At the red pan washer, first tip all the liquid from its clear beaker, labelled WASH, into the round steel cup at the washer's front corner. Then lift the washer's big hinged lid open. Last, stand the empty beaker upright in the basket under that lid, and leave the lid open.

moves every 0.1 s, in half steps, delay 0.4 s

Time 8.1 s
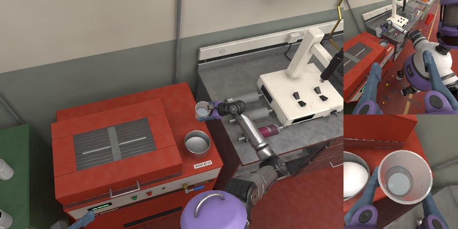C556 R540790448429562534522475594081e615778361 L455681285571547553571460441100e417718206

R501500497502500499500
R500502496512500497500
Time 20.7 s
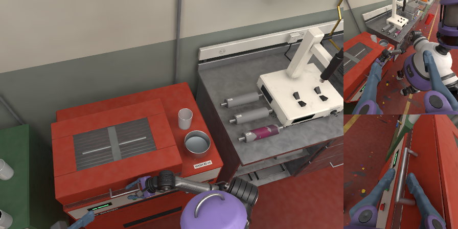C556 R450805346420560496473470592019e565810344 L455681285571547553571460441100e417718206

hold
hold
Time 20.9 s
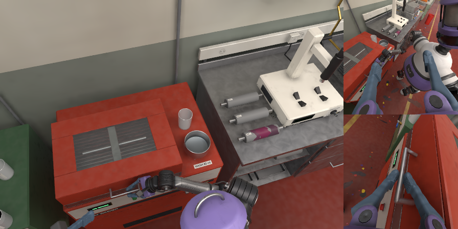C556 R450805346420560496473470592011e565810344 L455681285571547553571460441100e417718206

R501482502502500503500e495502496
R500464504505500504500
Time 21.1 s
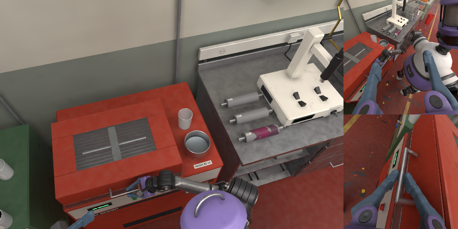C556 R450805346420560496473470592011e565810344 L455681285571547553571460441100e417718206

R500440507507500507500
R497414511508498514500
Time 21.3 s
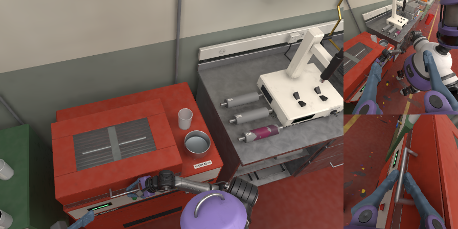C556 R450805346420560496473470592011e565810344 L455681285571547553571460441100e417718206

R495394519509498515500
R493396523512498512500
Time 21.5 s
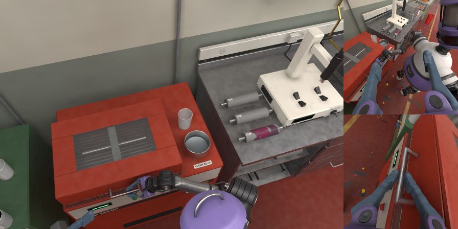C556 R450805346421562496472470591011e564810344 L455681285571547553571460441100e417718206

R491386531515498512500e440478544
R488384538516498514500e436472544
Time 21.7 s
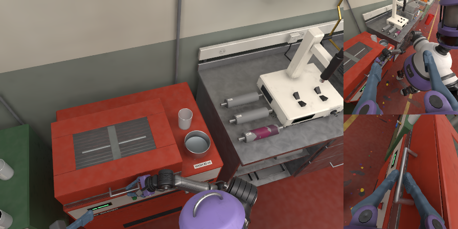C556 R450798347419559497473467591011e563810345 L455681285571547553571460441100e417718206

R485386544515500512500
R484388550515500512500
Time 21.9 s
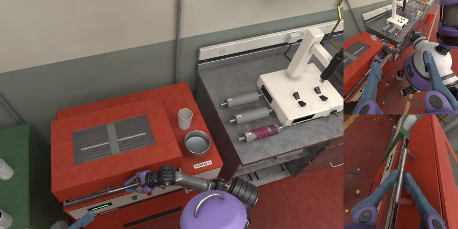C556 R449789348418557498473464589011e559809348 L455681285571547553571460441100e417718206

R482392555516500511500
R481396561517500508500e443446552
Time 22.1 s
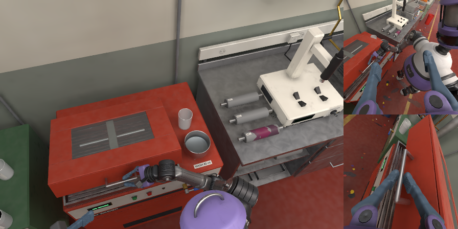C556 R448775353415553500473457586011e549805356 L455681285571547553571460441100e417718206

R478400567517500508500e446442550
R478406572517502508500e455438549
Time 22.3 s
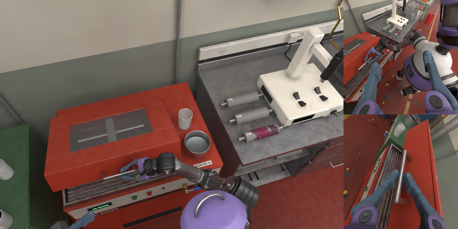C556 R447766356414551502474453585011e545803359 L455681285571547553571460441100e417718206

R475412578516502507500e463436546
R474416584517502504500e468434543
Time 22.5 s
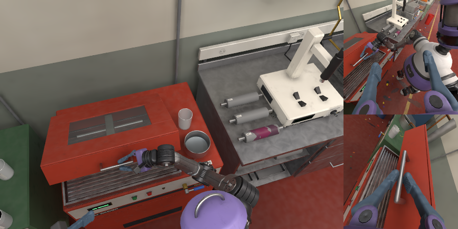C556 R446755362413549504475448582011e539797365 L455681285571547553571460441100e417718206

R473422587517504504500e473436540
R472428592518506503500e478438537
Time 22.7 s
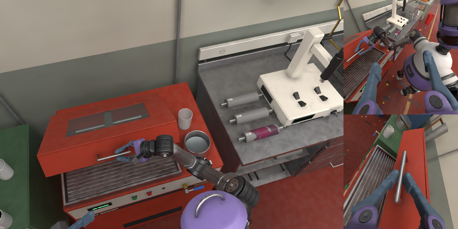C556 R444745368412546506476443579011e533791370 L455681285570547553571460441100e417718206

R471434595518504503500
R471438598518506503500
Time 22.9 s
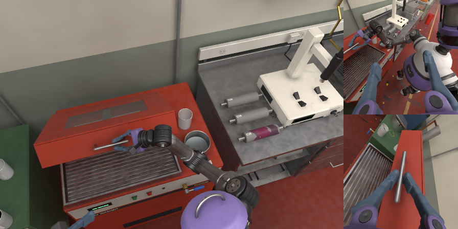C556 R441734378411544509477438575011e527780378 L455681284570547553571460441100e417718206

R470444600520506502500
R468450602519508500500
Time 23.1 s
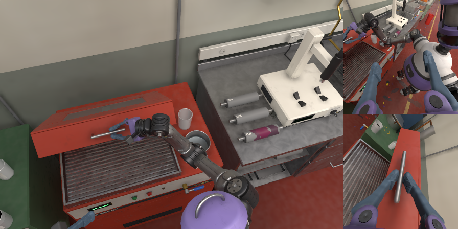C556 R438726387411543513478433571011e524773381 L455681285570547553571460441100e417718206

R470456603519508500500e482446513
R470462603519508500500
